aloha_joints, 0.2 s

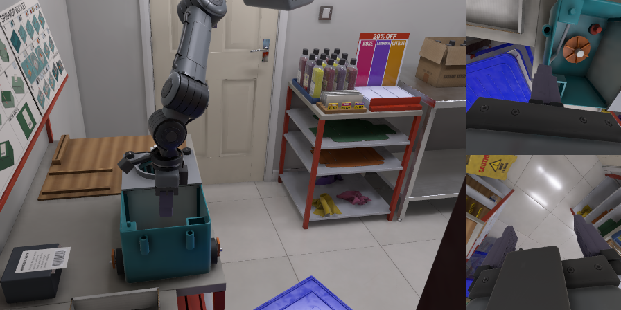R joints 101 49 -118 95 -70 6 135, 502 -329 388, 0 0 -100, 0 -100 0, 94. L joints -32 74 -103 27 54 27 -12, -103 828 230, 4 3 -100, 62 -78 0, 0. Torso joints 754. Base. Camera -586 1430 795, 41 -78 -48, -88 -48 4
[-0.554, 1.292, -1.795, 0.470, 0.949, 0.474, -0.212, 0.00, 1.769, 0.855, -2.068, 1.663, -1.215, 0.098, 2.365, 1.00, 0.754, 0.000, 0.000, 0.000]

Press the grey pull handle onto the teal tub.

[-0.499, 1.330, -1.853, 0.560, 0.928, 0.419, -0.210, 0.28, 1.769, 0.854, -2.067, 1.662, -1.215, 0.098, 2.365, 1.00, 0.754, 0.000, 0.000, 0.000]
